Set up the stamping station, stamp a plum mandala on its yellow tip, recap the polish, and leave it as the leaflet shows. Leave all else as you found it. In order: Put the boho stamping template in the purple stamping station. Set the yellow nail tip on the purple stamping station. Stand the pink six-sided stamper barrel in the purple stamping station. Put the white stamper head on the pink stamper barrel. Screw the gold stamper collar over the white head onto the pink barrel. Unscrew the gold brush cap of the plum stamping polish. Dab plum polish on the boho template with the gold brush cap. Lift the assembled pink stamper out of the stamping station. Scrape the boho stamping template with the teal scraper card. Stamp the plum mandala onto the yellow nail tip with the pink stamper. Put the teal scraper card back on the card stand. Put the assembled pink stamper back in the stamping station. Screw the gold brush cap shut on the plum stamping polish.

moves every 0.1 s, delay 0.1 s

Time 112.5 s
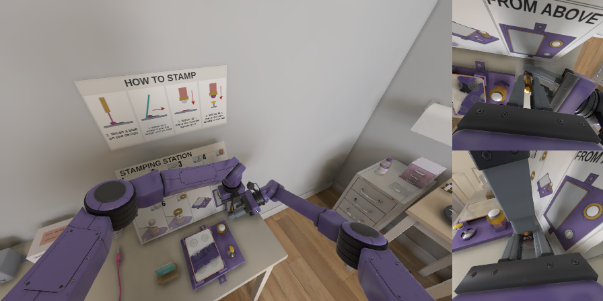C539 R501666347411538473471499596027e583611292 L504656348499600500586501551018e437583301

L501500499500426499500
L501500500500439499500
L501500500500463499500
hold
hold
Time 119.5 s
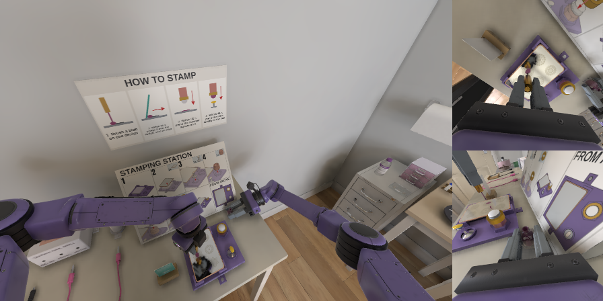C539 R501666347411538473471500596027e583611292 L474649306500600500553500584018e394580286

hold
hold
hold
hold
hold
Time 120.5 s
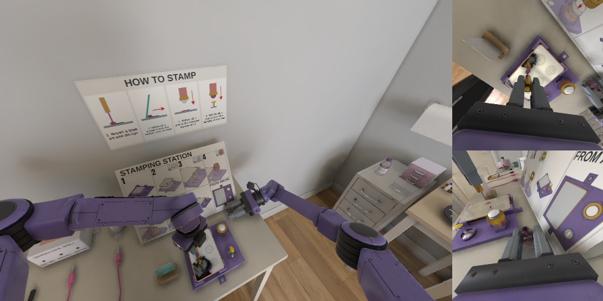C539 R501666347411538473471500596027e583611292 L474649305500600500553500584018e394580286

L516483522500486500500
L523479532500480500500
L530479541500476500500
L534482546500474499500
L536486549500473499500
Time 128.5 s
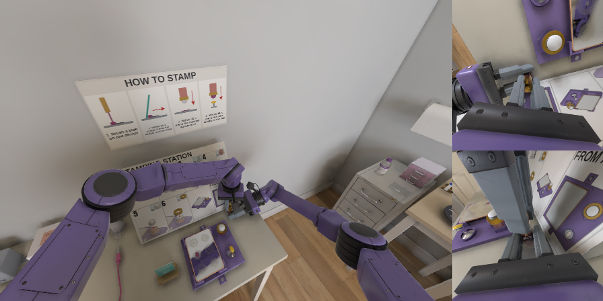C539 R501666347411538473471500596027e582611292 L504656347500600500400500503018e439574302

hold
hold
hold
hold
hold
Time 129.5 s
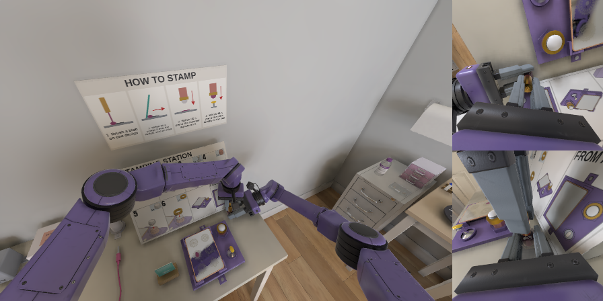C539 R501666347411538473471500596027e582611292 L504656347500600500400500503018e439574302

hold
R500500500500500500515 L499502500500500500519
hold
hold
hold
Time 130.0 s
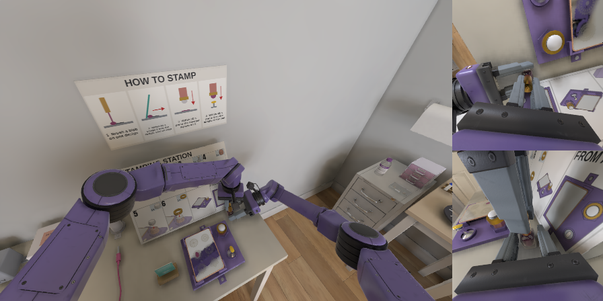C539 R501666347411538473471500596042e583611292 L504656347501600500400501503018e438574302

hold
hold
R501499500 L500498500
R505496501 L500492500
R510491503 L500485500
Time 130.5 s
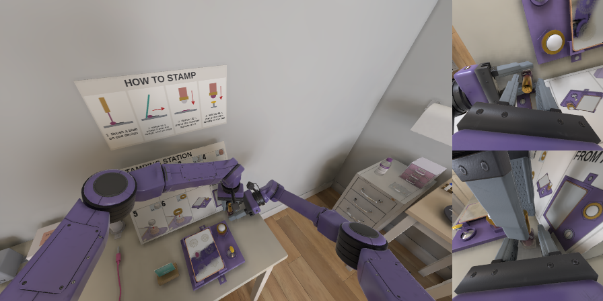C539 R501666347411538473471500596042e583611292 L504657347500600500400500503037e438575302

R516483505499502498500 L497475499500496500500
R520475506498504496500 L494470496499490500500
R517472505496511490500 L486472493498480500500
R508473501493517484500 L480481489496471500500
R500475498490522479500 L475489487496465499500e468497496
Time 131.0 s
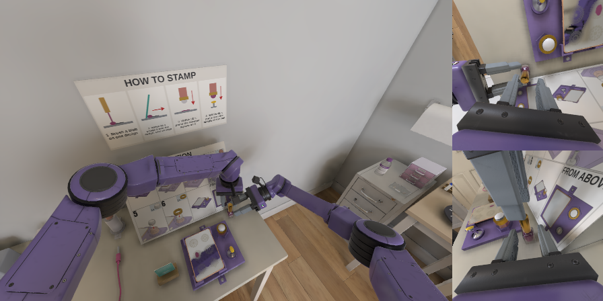C539 R507658349412542477476503597042e591606291 L502647346500600499400500492037e435569301

R496475496489525477500 L473492486496462499500
R494476494489526476500 L471494486496461498500
R493477491489526475500 L472495487496461498500
R492479489489526475500 L472496487496461497500
R492480487488527475516 L473496487497461497500
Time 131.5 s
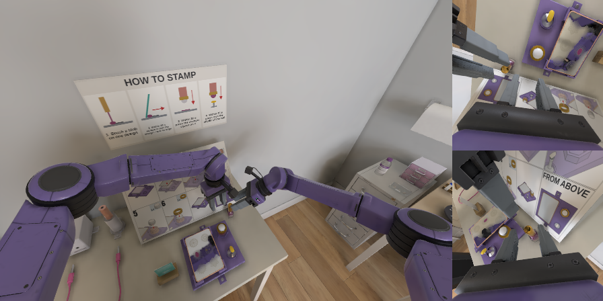C539 R506647347427568498516519597042e603589289 L490642341505600495420501440037e420567298

R490483485488527476500 L472497487497461497500
R490486482488527475500 L473497487498461496500
R488490480489527475500 L472497487498461496500
R488494478489527475500 L472497487499461496500
R487500477489527475500 L472498488499461496500
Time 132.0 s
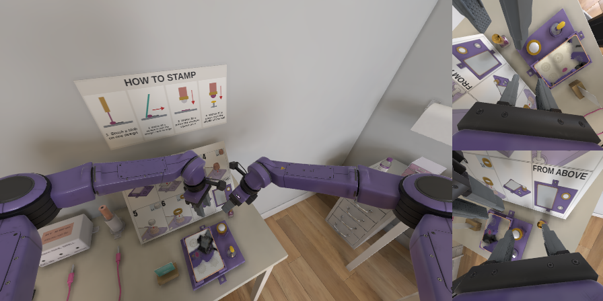C539 R502640340459591508560520578058e594567295 L478641335513599496468501405037e403568291

R487506477489526475500 L473498488499461496500
R487514478490523478500 L472499489500461496500
R488522479492518482500 L472498489500461496500
R491523484495512489500 L471499489501460496500
R495520491 L472498489501461496500
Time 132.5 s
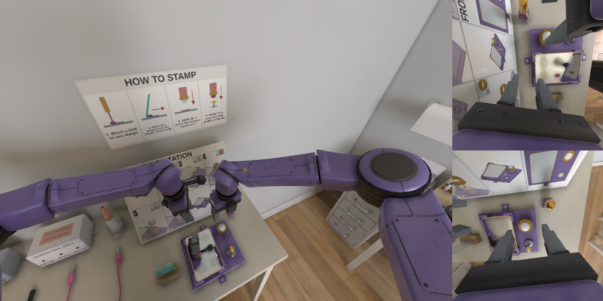C539 R497644330495600502588503548058e572558300 L466640330519598506527501404037e388570280

R498513496 L472499489502461497500
R500507499 L472499490502461497500
R500503500 L471499490503461498500e480509470
L469499489503461498500
L467499488503462498500
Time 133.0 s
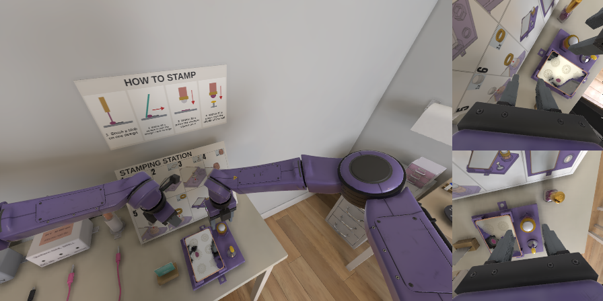C539 R495650328500600500590500543058e567560301 L453639325517597520577500436037e376573266

L466499487503464498500
L469500488502472499500
L474500489502483500500
L483500493501492500500
hold
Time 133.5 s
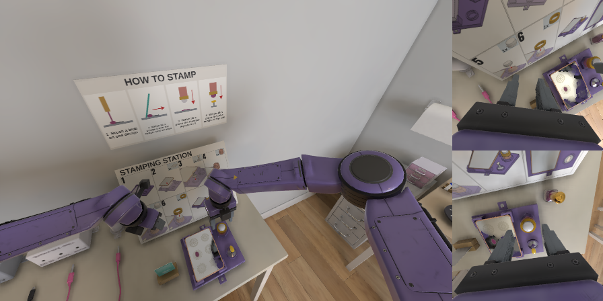C539 R495649328500600500590500544058e567560301 L439639320507595530598500479037e370575252

L498500499
hold
hold
R500505499
R500512499
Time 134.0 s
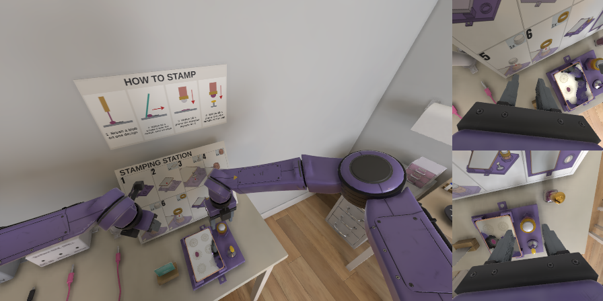C539 R495650328500600500590500544058e567560301 L437639319506595531598500481037e369576249

R501520499
R501524500
R501523500500499500500
R500519499
R500512500
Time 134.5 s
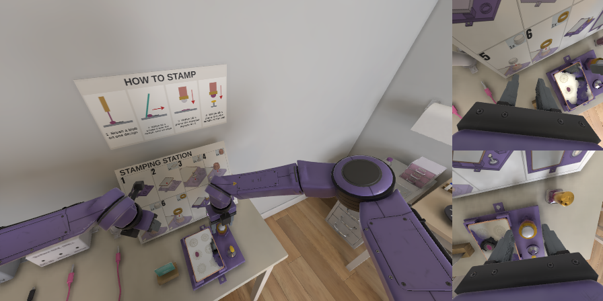C539 R495657328500600500590500544058e566565302 L437639319506595531598500481037e369576249

R500507500
hold
hold
hold
R500499500500500500473
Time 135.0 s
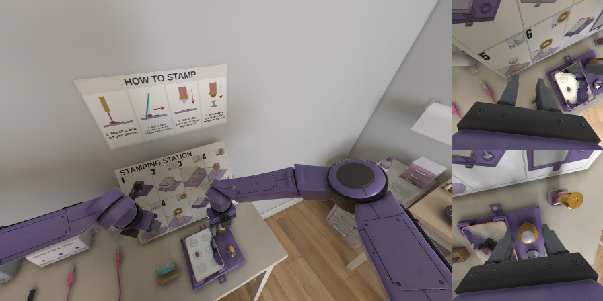C539 R495661328500600500590500544058e565567302 L437639319506595531598500481037e369576249

hold
hold
hold
R500496500500500500492
R500489500
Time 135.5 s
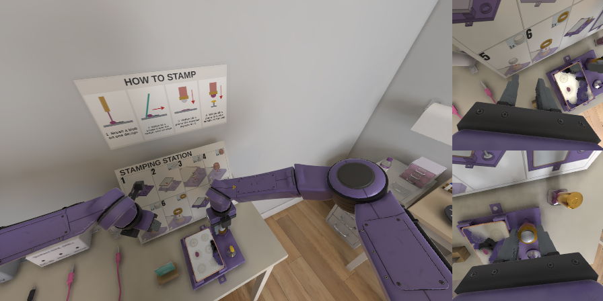C539 R495661328500600500590500544038e565567302 L437639319506595531598500481037e369576249

R500482500
R500479499
R500483499
R500489500
R500496500
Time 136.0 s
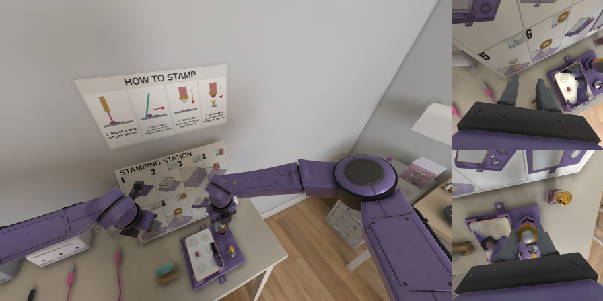C539 R495654328500600500590500544038e567563302 L437639319506595531598500481037e369576249

hold
hold
R501492499500501500500 L499497504502503503500
R502482499500502500500 L499494510505507506500
R503469498500503500500 L498489520510514512500
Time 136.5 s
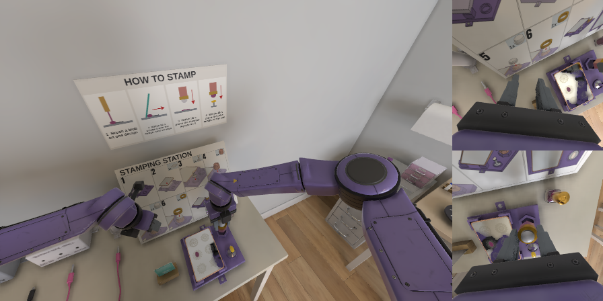C539 R495653328500600500590500544038e567562301 L437639319506595531598501480037e369576249

R505460497500504500500 L498484528515519516500
R505454497500504500500 L499480533519523520500
R506451496499505500500 L501477535520525522500
R506452496499504499500 L505476534521526523500
R507452495499505499500e509473488 L509475534521526524500
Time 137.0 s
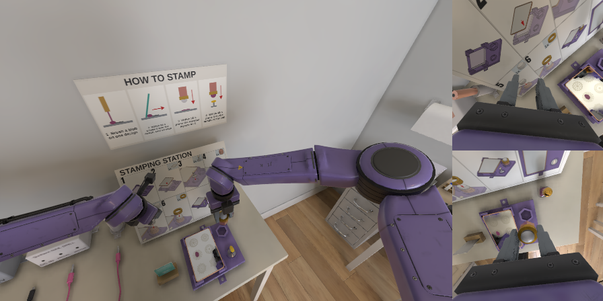C539 R497636327500600500592500539038e572553298 L436632331495586551585530457037e371573255

R508453495500504500500e510473487 L513475531521525524500e507495516
R509452494500505500500 L517474529521525524500
R511453493500504500500 L521474525521524524500
R512453492499505500500 L525474522521524525514
R514454491499504500500 L528474519522523525500
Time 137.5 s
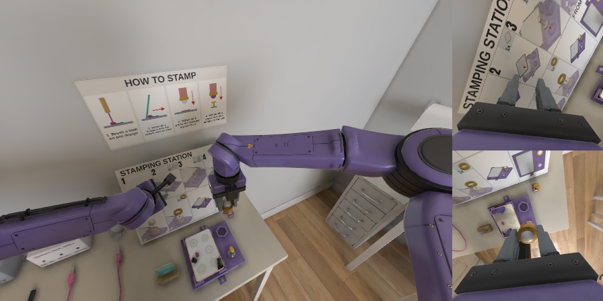C539 R501616324500600500595500532038e577543292 L442622344492563577546571447037e374571262

R516455490499505500500 L531475516522522525500
R518457488500504499500 L535475511523522525500
R521459486500505499500 L538476507524521525500
R526464483500504499500 L540477502525520525500
R529469482499504500500 L542478497526519525500
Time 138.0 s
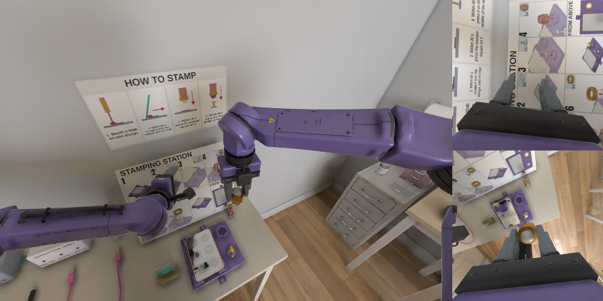C539 R508596320500600500597500526038e584534284 L456611351503532595498595468051e379568270

R528479483 L544479492527517525500e518498522
R523488486 L546481487528516525500
R514496491 L547484482529515524500
R506499496500500499500 L547485477530514523500
L547487471531512522500e529506526
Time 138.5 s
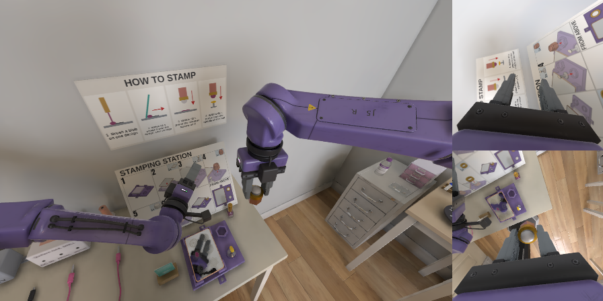C539 R519587313499600499597501522038e594532277 L475602348523498597458590512051e388566280

L546490466533511521500e530511525
L545493459534509520500e528519523
L544496454535508519500
L542499449536506517500
L540503445537504515500
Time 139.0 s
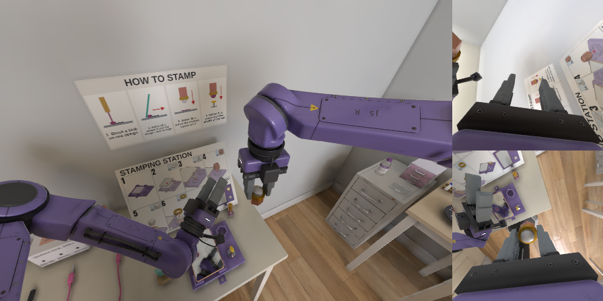C539 R519587313500600499597500522038e594531276 L495597332544464582438554557051e401571291

L536506443537503513500
L533506446534501511500
L527501463526501507500
L522495481516500504500
L514492496
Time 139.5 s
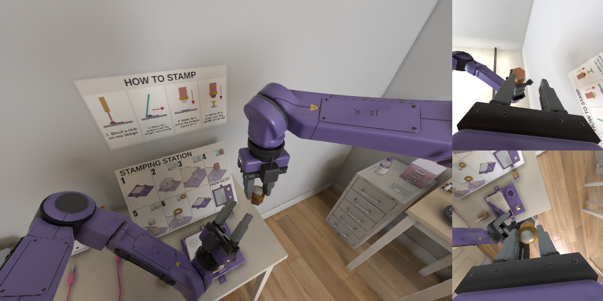C539 R519587313500600499597500522038e594531276 L511599310557438554434506575051e412587296

L507494501
hold
hold
hold
hold
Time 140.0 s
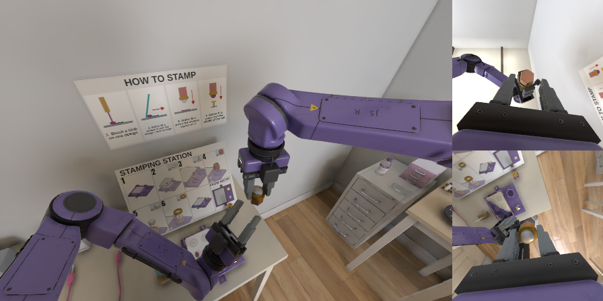C539 R519587313500600499597500522038e594531276 L515597309558436551434500575051e415587297

L504496503500502500500
L507492506500503500500
L511488509500503500500
L513486510500503500500
L513486510
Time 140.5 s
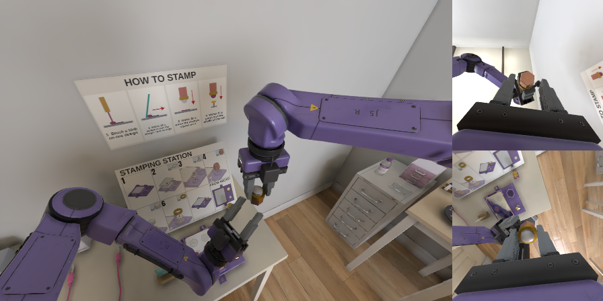C539 R519587313500600499597500522038e594531276 L517595311559436549436500577051e416584298

L511488508
L506493506
L503496503
hold
hold
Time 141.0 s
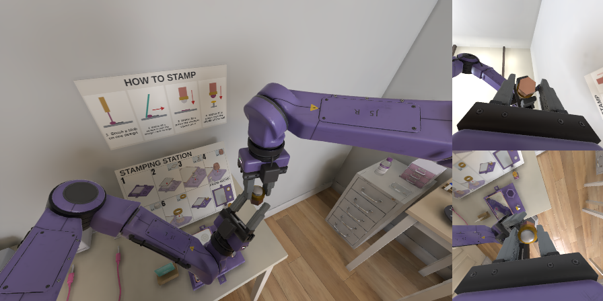C539 R519587313500600499597500522038e594531276 L521591314560436548438500578051e419580299

hold
L500500499500500500477
hold
L500500500
hold
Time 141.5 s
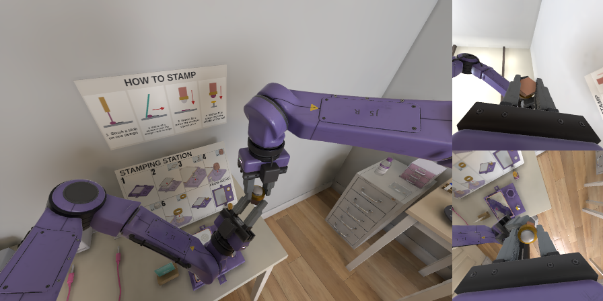C539 R519587313500600499598500522038e594531276 L521590314560436548438500578030e419580299

hold
hold
R500500499500500500518
hold
hold
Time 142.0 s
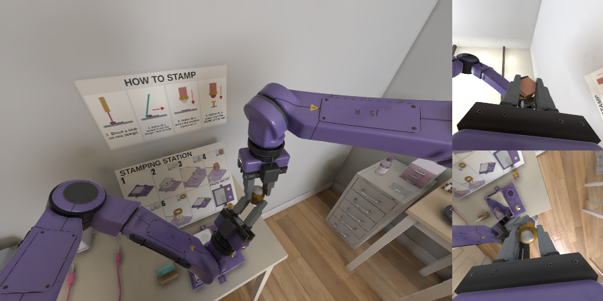C539 R519587313500600499598500522041e594531276 L521590314560436548438500578030e419580299

R500500500
R500496500 L499501499
R500489500 L497503497
R500483500 L495505495
R500481500 L494505495
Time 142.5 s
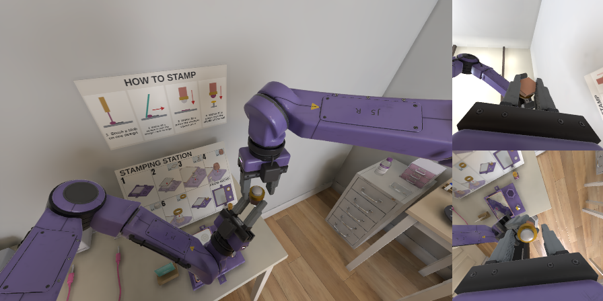C539 R519585313500600499597500522056e594531276 L521591314560436548438500578030e419580299

R500484500 L495504496
R500489500 L497503498
L498502499
hold
hold
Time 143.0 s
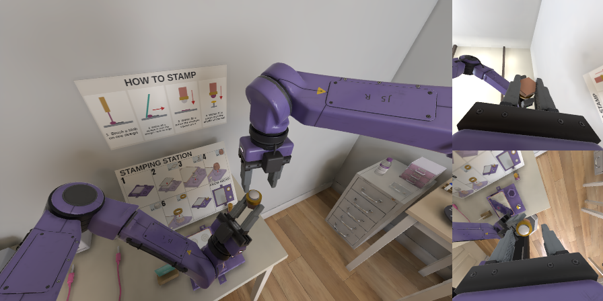C539 R519579313500600499597500522056e593529274 L519593312560436548438501578030e417582298

hold
L496497507497499499500
L491493515492498499500
L481486530486497497500
L473481541480497496500
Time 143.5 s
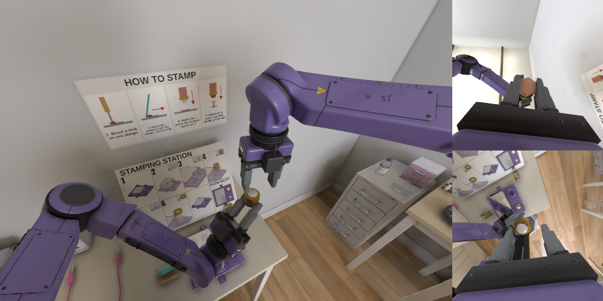C539 R519579313500600499597500522056e593529274 L518592315559437551437504577030e416580298

L465478550476495493500
L460478552474494492500
L456479551473492490500
L453481550473491489500
L449484546473490487500e465479472
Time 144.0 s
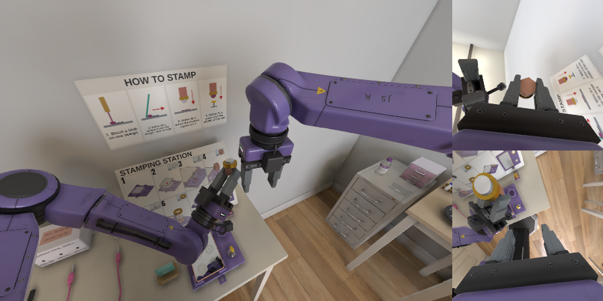C539 R519579313500600499597500522056e593529274 L503583335549454574434535566030e405564292

L445487544473489486500e463486469
L441490539473488483500
R498499499 L439492536473486482500
R492499498501496500500 L436495530474484480500
R483500495502491501500 L434498526474483478500
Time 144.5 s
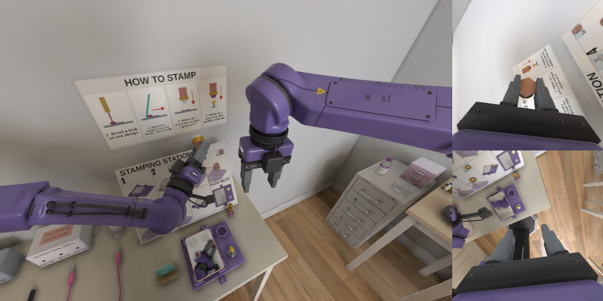C539 R519579313500600499597500522056e593529274 L478578354527480594438571533030e389558278

R467502491504482501500 L434502519475482476500
R452505487505474502500 L434506513476481475500
R441508485506468503500 L436509506478480474500e481508475
R437513484506466504500 L438512501479479473500e483510477
R438519483506466505500 L444516495480479473500
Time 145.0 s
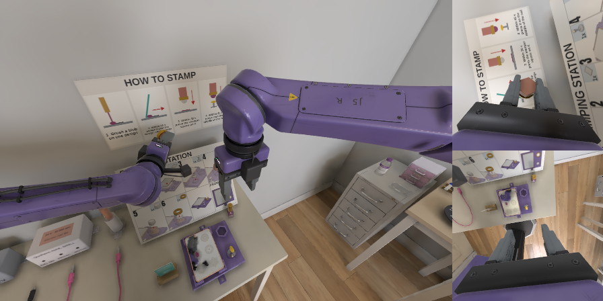C539 R504581309498600505587500549056e584528278 L450579362499512599466593488030e379558265

R439525483505465506474 L449518490481479473500
R442531484505465507500 L454521484482478473500
R445536485504465507500 L458522481483478472500
R449542485504465508500 L463525477484477471500
R453547486503465508500 L468527474484478471500
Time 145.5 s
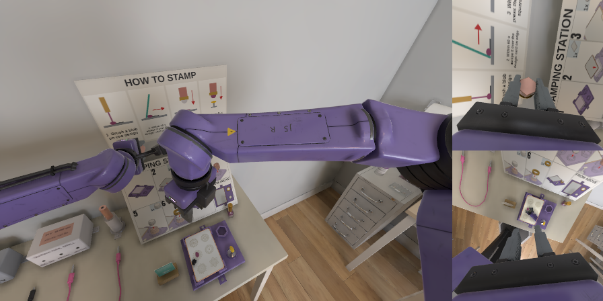C539 R478592302486599508551500586030e569533287 L427587357480544587516590458030e373563256

R459552487502465509500 L474529470485478471500
R464555488501465509500 L479531468485478471500
R469558489500465509500 L485532466485478471500
R473561490500465508500e482542517 L490533465485478471500
R478563492499468507500 L496534464485479471500
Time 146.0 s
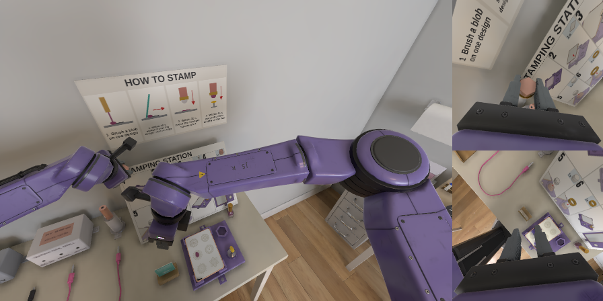C539 R460614296472596500500500600030e558548297 L416600344481572567566560455030e369569247

R483562493499471507500 L500534463485479471500
R488554494499478505500 L505533464486480471500
R492544496499484504500 L508531466487482473500
R496531498499490503500 L508524473489486479500
R498522499500494502500 L506516480492490485500
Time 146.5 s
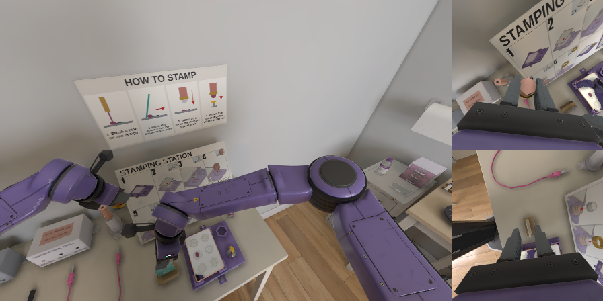C539 R452639292467593485460500592030e551565301 L416615328499589546595515472030e367576236

R500512499 L504508490496495492500
R500507500
hold
hold
hold
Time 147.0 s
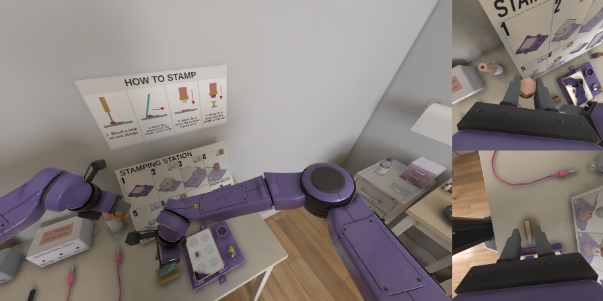C539 R451645292466593484455500590030e550569302 L417619323508591540598500481030e366579232

R500508501
R500517501500499500500
R500528501
R499532501 L500500500
R500531501
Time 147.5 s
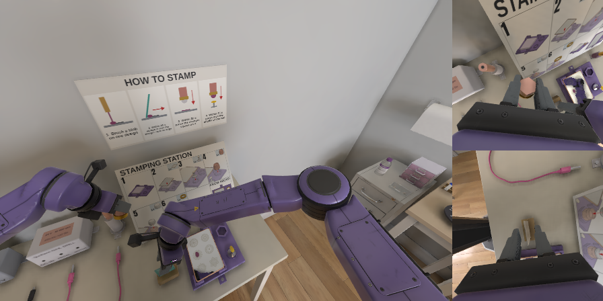C539 R451650293466593483455500589030e549572302 L417619323508591540598500480030e366579232

R500526500
R501517500
hold
R500502500
hold
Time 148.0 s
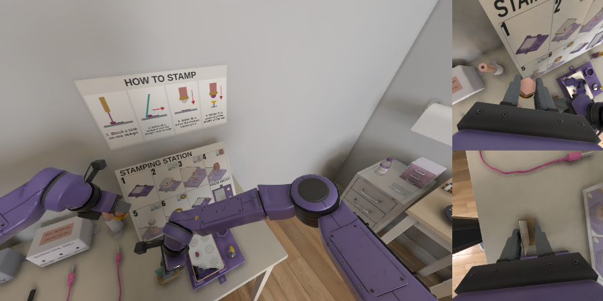C539 R451660293466593483455500589030e548578302 L417619323508591540598500480030e366579232

R500500499500500500470
hold
hold
hold
hold
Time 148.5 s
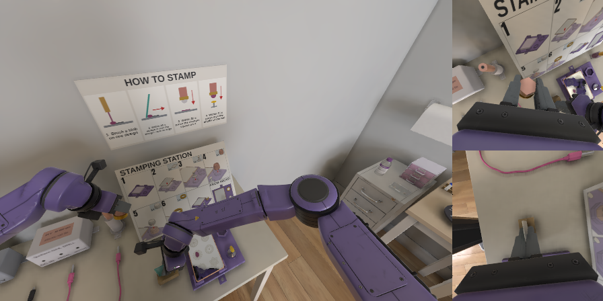C539 R451660293466593483455500589004e548578302 L417619323508591540598500480030e366579232

hold
R500492500
R501484501
R505476504502500501500
R512474509505500502500
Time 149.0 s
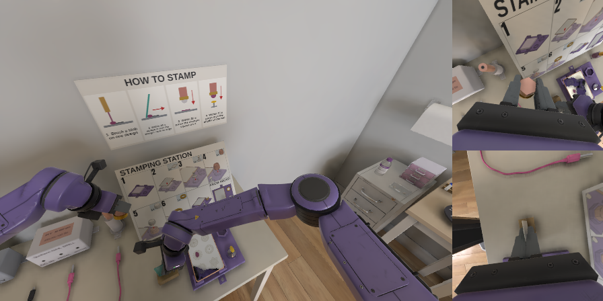C539 R451658293466593483455500589004e548577302 L417619323508591540598500480030e366579232

R527479520511501505500
R541486531516501507500
R549492535518501508500e554476498
R547496533516500508500e550481495
R535501524511500505500e535489495
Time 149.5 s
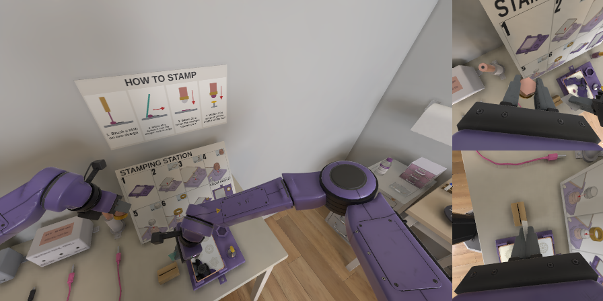C539 R463650302459591500457481588004e564568303 L417619323508591540598500480030e366579232

R521506514
R508507506
R502506502
hold
hold
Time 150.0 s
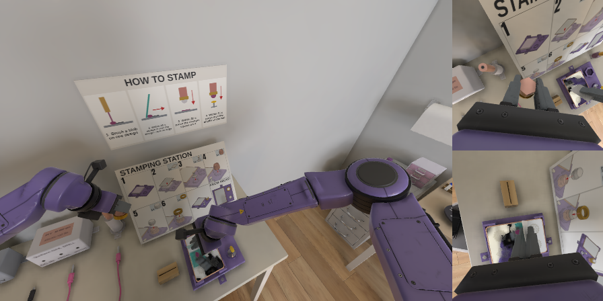C539 R473652309455589508458471586004e573566301 L417619323508591540598500480030e366579232

hold
R500505499
R500510498
R500512498
R500510499
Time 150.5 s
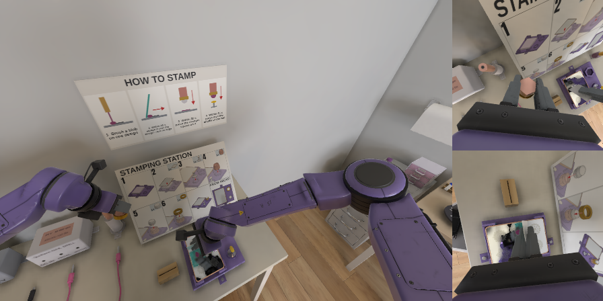C539 R473654308455589508458471586004e572567302 L417619323508591540598500480030e366579232

hold
hold
hold
hold
hold
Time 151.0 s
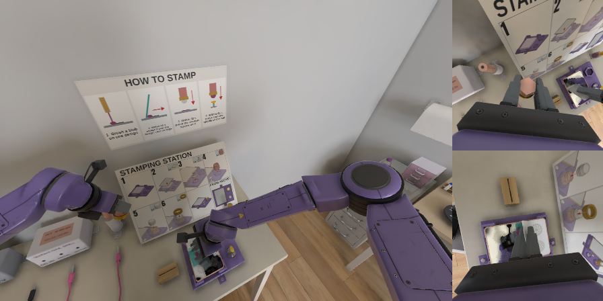C539 R473655308454589508458470586004e572568302 L417619323508591540598500480030e366579232

hold
R500504500
hold
R502504496
R504503492
